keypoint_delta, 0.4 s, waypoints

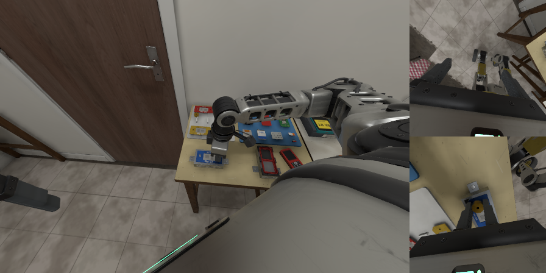R 52 438 267, 0 100 0, -22 0 -98, 24. L -294 231 23, 0 100 0, 87 0 50, 110. Base. Head -30 51. Camera 484, 0 78 63, 100 0 0

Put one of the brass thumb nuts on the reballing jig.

R500503500505501487496500511 B500500500
